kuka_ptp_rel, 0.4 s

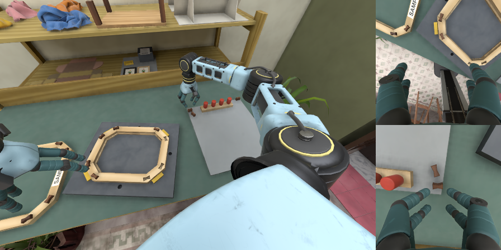R joints 72 55 -75 71 81 -87 -59, 543 -399 927, -1 1 -100, 30 95 0, 30, tips 18 -23 131, 19 23 131, -19 23 131, -19 -23 131. L joints 104 49 -86 120 -74 98 -18, 385 145 1104, 0 0 -100, 0 -100 0, 112, tips 19 66 131, 19 -66 131, -19 -66 131, -19 66 131. Torso joints 735. Base. Head -39 52. Camera 113 -48 1428, 48 -39 -79, -62 -78 0

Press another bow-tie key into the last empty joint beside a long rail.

R: PTP_REL {A1 -0.23, A2 -0.13, A3 0.09, A4 -0.44, A5 0.07, A6 0.29, A7 -0.54}
R: GRIP(29.9)
L: PTP_REL {A1 0.00, A2 -0.05, A3 -0.01, A4 -0.04, A5 0.00, A6 0.01, A7 0.00}
